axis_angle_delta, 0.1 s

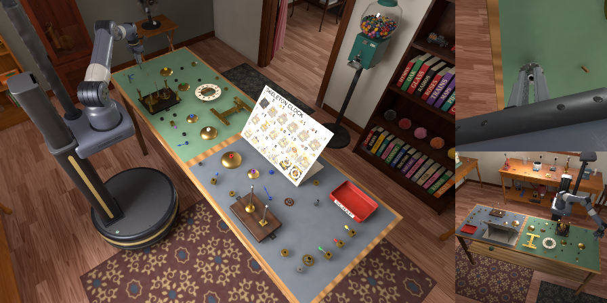R 466 525 61, 0 -1 -100, 37 -93 1, 11. Base. Camera -62 -1179 1099, 38 52 -77, 80 -60 -1

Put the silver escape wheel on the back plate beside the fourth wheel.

position: 0.0 0.0 0.5; gripper: 0.7
base: 0.0 0.0 0.0
